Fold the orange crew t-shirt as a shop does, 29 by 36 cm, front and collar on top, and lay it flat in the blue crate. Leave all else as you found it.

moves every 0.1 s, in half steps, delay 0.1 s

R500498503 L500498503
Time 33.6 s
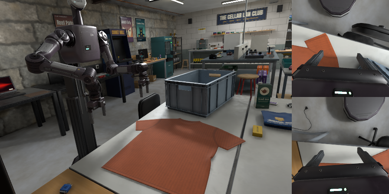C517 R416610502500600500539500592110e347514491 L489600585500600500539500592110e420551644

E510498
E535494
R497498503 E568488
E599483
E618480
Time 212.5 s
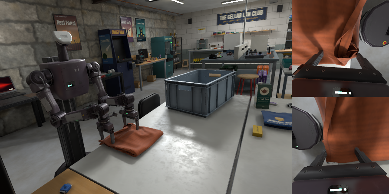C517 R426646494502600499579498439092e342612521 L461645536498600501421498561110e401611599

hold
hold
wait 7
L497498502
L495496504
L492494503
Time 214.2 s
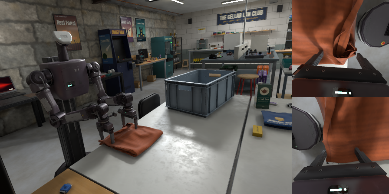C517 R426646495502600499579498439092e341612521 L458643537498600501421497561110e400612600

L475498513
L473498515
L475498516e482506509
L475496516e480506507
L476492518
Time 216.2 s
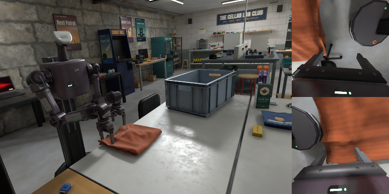C517 R426646495502600499579498439092e341612521 L435644556497600502421497561110e380618620

L494502505
hold
hold
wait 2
R498494501 L498496501499500498500
R497488500499500498500 L499492498498500497500
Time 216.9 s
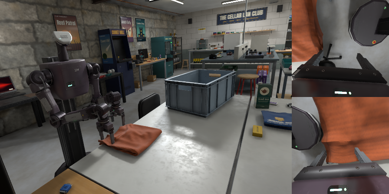C517 R426646495502600499579498439092e341612521 L434645557497600502421497561110e379618622

R497482500 L498488497496500495500
R496478501498498497500 L499486496495498494500
R497474502496498495500 L500484497494498492500
R497474502496498495500e500500503 L499484496494498492500
R497476500496498495500e500500503 L499484496495498494500
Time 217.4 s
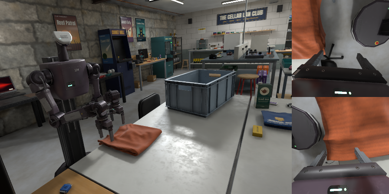C517 R426641495505600497580495440092e340613520 L434642556502600498420503560110e379618624

R497478500496498495500e499500498 L500486497495498494500
R496482501496498498500e499500498 L500488497495500494500
R497486502498498497500e499500498 L499490498496500495500
Re499500498
hold
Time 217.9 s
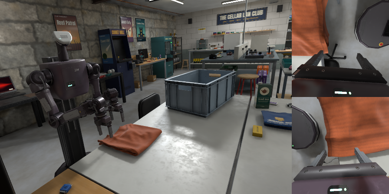C517 R425636495508599494580490442092e339613521 L434639555508599494420510559110e379618626

hold
hold
R497498500 B499500500
B491500500
B477500500
B462500499
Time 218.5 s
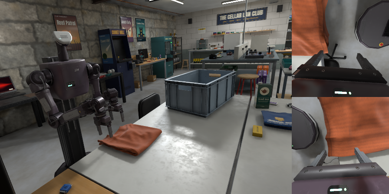C517 R424636495508599494581490442092e338613521 L434639556508599494420510559110e378618627

B451500499
B446500500
B446500500
B453500499
B464500499
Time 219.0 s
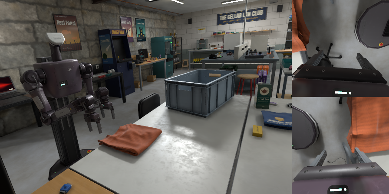C517 R402635511509599494580489442092e316613537 L411638572509599493420511559110e357618642

B479500500
hold
hold
R503504498498500497500 L505504494498500497500 B500500500
R499502498494500492503 L505502494494500492500
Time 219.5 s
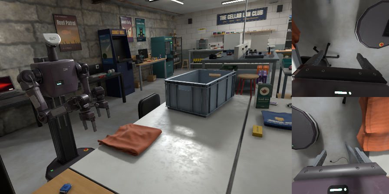C517 R394636517509599494580490441092e308613543 L404639577508599494420511559110e349618648

R494500502493500490500 L504500495493500490500
R497502500492500489500 L508502491492500489500
R502510496490500487500 L515506484490500487500
R504510495489500486504 L517508483489500486500
R502508496488500484500 L517508483488500484500
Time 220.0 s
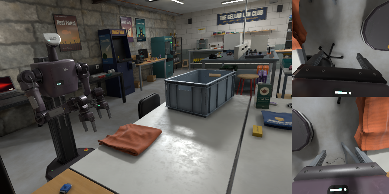C517 R395638516518598487579478443095e302615542 L407640574518598487421522558110e350617653

R500508497487500482500 L518506484487498482500
R501508494486500481500 L520506483486498481500
R502510493486498481504 L520508480485500479500
R505510494486498481500 L522508479485500479500
R505508494486500478500 L522508479485500479500
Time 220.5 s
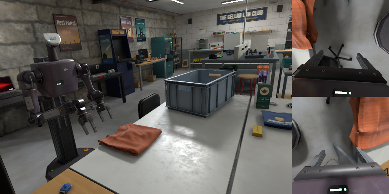C517 R395640514534591475574458447101e291616538 L412642569534591475427542553110e359615664

R502510493485500476500 L521506477485500479500
R502510496483500477504 L519506479483500477500
R504510495483500477500 L520508480483500477500
R505510494483500477500 L521510482483500477500
R504510495483500477500e487472445 L520508483483500477500
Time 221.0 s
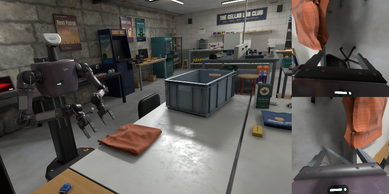C517 R397643513552577463562436455105e280612524 L419645563552577463438564545110e384604673

R502508493483498477500e492476456 L520508483483500477500
R504508492485498476500e498486474 L518508484483500477500
R505508494485500476500e503494490 L518506484483500477500e515500474
R508508494483500477500e507500500 L517506485483500477500
R508508494483500477503e509502506 L517506485485500479500
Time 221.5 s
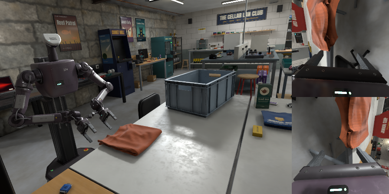C517 R399646511567557453546418466105e278606515 L425647558567557452453582533110e396598668

R508508494485500479500 L515504487485500479500
R508506494486500481504 L515504487485500479500
R508506494486500481500 L513506490487500480500
R506506495487500482500 L513502490489498481500
R506504495488500484500 L510502490488500484500
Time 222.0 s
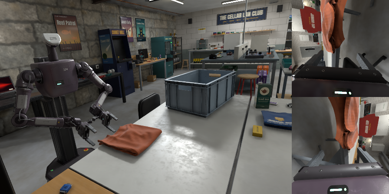C517 R401649509576536446529407480109e280608517 L430649555576535446471594521110e393602662

R508504497489500486500 L510504493489500486500
R508504497492500486500 L511504494490498487500
R505504496492500486500 L508502494490500487500
R504502495492500489500 L506500495492500489500
R503502498494500492500 L502500496494500492500e500504483
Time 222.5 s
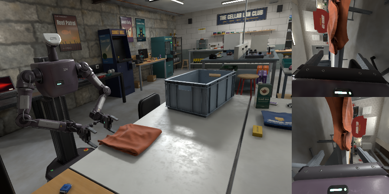C517 R404650507580519443515402489109e283610521 L433650552580519443485598511110e390605657

hold
L500498500499500498500
hold
R498498501
hold
R500500500498500497500 L499500498499500498500
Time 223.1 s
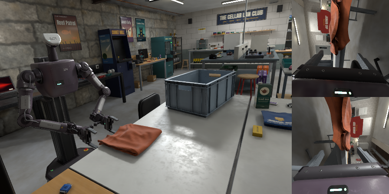C517 R404650507581515443512401491109e284611522 L433650552581514443489599508110e390606655

R502500499496500495500 L500500497498500497500
R503500498496498495500 L502502496495500494500
R505500496495498494500 L504502495494500492500
R505502496494500492500 L502500493494498492500
R504502495493500490500e520502507 L504500492494498492500
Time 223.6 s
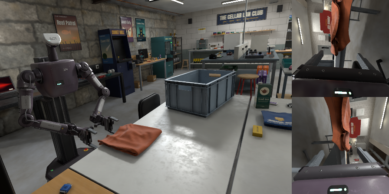C517 R405651506582509443508400494109e286611523 L434651551581509443493600505110e388607653

R505500494493500490500 L504500492494500489500
R507498492493500490500 L507500492493500488500
R510498493493498488500 L507498492492498489500
R510498493490498487500 L508498491492498489500
R510498493492500489500 L508496491492500489500
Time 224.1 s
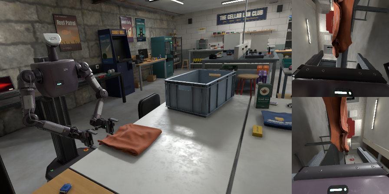C517 R407651504582498444498400501109e291612526 L436651548582497444502600498110e385610646

R510496493492500489500 L510496490492500489497
R510494493492500489500 L511496492492498489500
R511494492494500489496 L510494493493498490495e476508471
R513496490496500491500 L511494492494500492500e475508473
R512496493494500492500 L511496492496500491500e479504468
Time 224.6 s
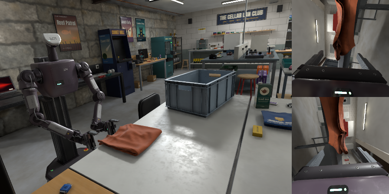C517 R411651502582484444487401508109e299613532 L439650545582484445513599491109e379612637

R512494493494500492500 L511494492496500491500e480500463
R511492492494500492500 L511494492494500492500e480498460
R511492492494500492500 L512494493495500494500e481498457
R510494493495500494500 L512494493495500494500e481496457
R510492493495500494500 L511492494495500494497e481492454
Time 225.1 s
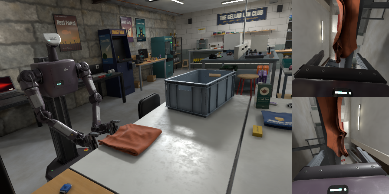C517 R414650499580475446479403514105e309612539 L443650543580475446521597486105e374612627

R508496494496500495500e538488531 L506494495496500495500e482490456
R506498501499500498497e510498517 Le489492471
Re484508505
Re474512502 L498496501
Re474512505
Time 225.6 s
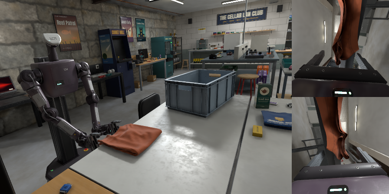C517 R417649498579471446476404516105e314611545 L445649542579471446524596484102e370611620

R497496500e477510509
Re483508510
R500496500499500498500 L503494500499500498500e494494482
R503496498498500497500 L504494499498500497500e489490468
hold
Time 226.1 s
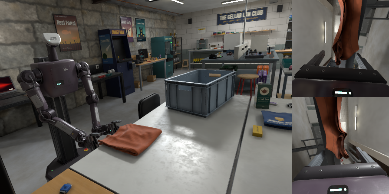C517 R416649498579471446476404517102e308613547 L445649542579470447524596483102e370610618

R500498500
hold
hold
L498498501
hold
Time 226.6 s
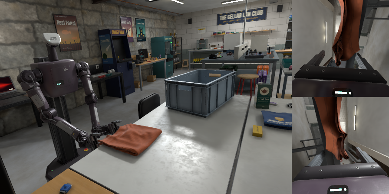C517 R417649498579469447475405517102e310613547 L446649541579469447525595483102e369609616

R497496500500500500489 L498494501500500500489
R498492501 L500492503
R498492501500500500484 L500490503500500500484e508508521
R498492501 L498490501e509508523
R498490501500500500480 L498490501500500500494e507506520
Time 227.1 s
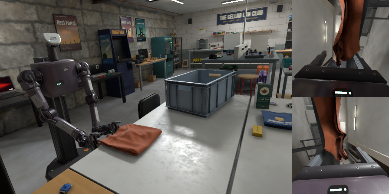C517 R417648498579470447475405517099e309613546 L446648541579470447525595483086e370610618

R500490500 L498490501e505504516
R500490500500500500493 L498490501500500500493e503504515
R500490500 L498490501e503504515
R498490501500500500494 L501488502500500500493e506502515
R500490500 L501488502
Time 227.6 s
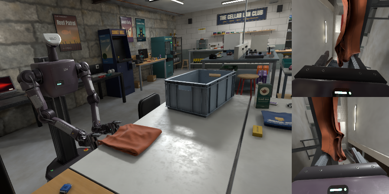C517 R418646498579470446475405517072e307614545 L446646541579470447525595483073e371612624

R500490500501500502493 L499490498501500502494
R500488500 L500490500
R500490500501500502493 L500488500501500502493
R502490499 L502490499
R502492499501500502492 L502492499501502502492
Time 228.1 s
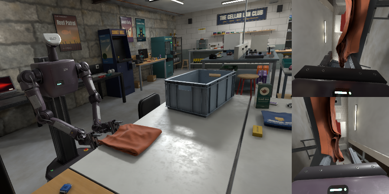C517 R418644497579471446476404516052e304614543 L446643541580471447524596484053e374612629

R500494497 L502494499
R500496497501500502492 L500496500501500502492
R502498499502500503500 L500498497502500503500
R502500499504500505492 L502500499504500505490
R502504499505500506500 L503502500505500506492
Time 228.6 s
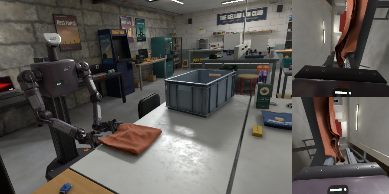C517 R419643497580474446478404515036e303614542 L447643540580474446522596485037e375612631

R502504499505500506490 L502504499505500506493
R502504499504500505493 L503504498504500505500
R503504498504500505495 L504506499504500505490
R503504498505500506500 L503504500504500505490
R502502499505500506491 L502504499505500506491
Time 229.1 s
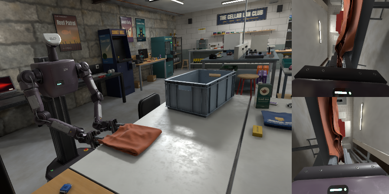C517 R420644496581480445484402511018e301615541 L448644540581480445516598489017e377612634

R500504500502500506500 L500504497505500506500
R500504500502500506495 L500504500504500505500
R502506499504500505495 L501506502504500505500
R500504500502500503500 L500504500
R498500501501500502500 L500500500500500503500
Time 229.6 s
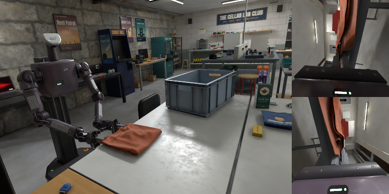C517 R421646496582487444489401507007e299615540 L449646539582487444511599493008e378612637

R497500500
hold
hold
hold
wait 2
R498494501501500502500 L498494501501500502500
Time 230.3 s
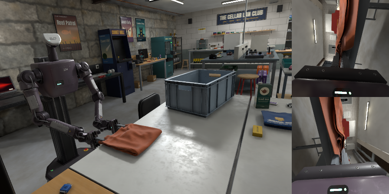C517 R420646495582488444490401507007e299615539 L449646539582488444510599493008e378612637

R500488500502500503500 L500488500502500503500
R500486500504500505500 L502486499504500505500
R500484500504500505500 L502484499504500505500
R499482498504500505500 L502480499504500505500
R502480499505500506500 L503480500504500505500
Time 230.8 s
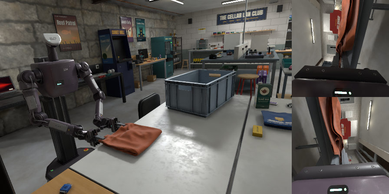C517 R421643495582492444494400504007e296615538 L449643539583492444506600496008e380611640

R502478499505500506500 L503478500505500506500
R502474499505500506500 L504474499506502508500
R502472499504500509500 L503472498506502508500e523488518
R500470497504500509500 L502470499505500506500e522488513
R502468496506500508500 L502470499506500508500
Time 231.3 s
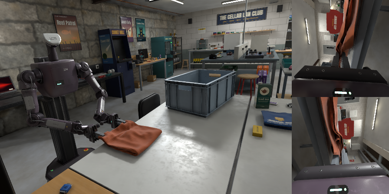C517 R422637495583501444501400500007e292615534 L451637538582501443499600501008e385609646

R502468496506502508500 L503468498507500510500
R503464498507502510500 L506464498506500508500
R503462498507500510500 L506462498506502508500
R503460498507500510500 L505460496507502510500
R502460496508500511500 L506458498507500512500
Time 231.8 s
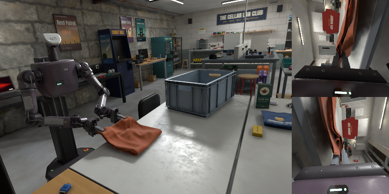C517 R423628494582512444510401493007e291614532 L452628537582511443491599507008e389607651

R504456495508500511500e510494483 L505456496508500514500
R505454494508500511500e516492481 L508454497510500513500
R508452494510502513500 L509452496510500513500
R508448494508502514500 L508448494510502513500e522484496
R506446495508500514500 L509448496510502513500e521484495
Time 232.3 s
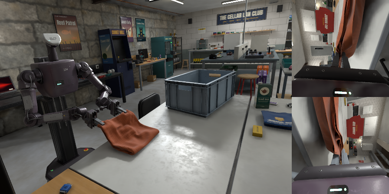C517 R425616492579526444521403485007e293613528 L455616536579526445478596515008e394604652

R506446495510500513500 L509446496510500513500e516490488
R506446495511500514500 L506446495510500513500e510496483
R505446494511500514500 L506444495510500513500e503500478
R504444495510502513500 L505446496510500513500e497504470
R502448499510502513500 L500446497508502514500e491508462
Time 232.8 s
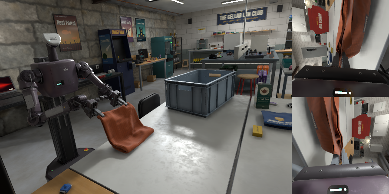C517 R427601490574541447533409476007e302610526 L457601535575541448467591524008e397601649

R498448501508500511500 L500448500507502512500e488510457
R497448502508500511500 L498450501507500510500e486508451
R496450501507500510500 L496450501507500510500e488504447
R497454502507500510500 L496452501507500510500e490500446
R496456501507502510500 L497454502506500508500
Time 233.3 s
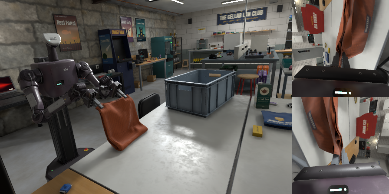C517 R427588490569553451543415469007e312605523 L458588535569553450457585530008e395603638

R496454501506502508500 L497456502506500508500
R495456504506500508500 L497458502506500508500
R495458504506500508500 L497458502506500508500
R495460504506500508500 L495460504506500508500
R494462502505500506500 L495460504506502505500
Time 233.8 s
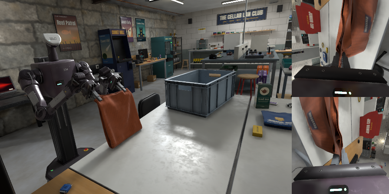C517 R426576491564561453549421464007e321599521 L457576535564561453451579535008e393601625

R494464505505500506500 L495464504505500504500
R494466505505500506500 L495466504505500506500
R494468505505500506500 L495468504505500506500
R492472503504502505500 L494470502504500505500
R492474503504502505500 L495474504502500503500
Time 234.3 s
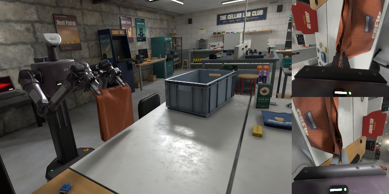C517 R425567491560567456554425461007e327593519 L456567535560567456446575539008e394597615

R492476503504500505500 L492476503502500503500
R495478504502500503500 L494480505504500505500
R495484504502500503500 L495482504
R495490504 L497490502501500502500
L498494501
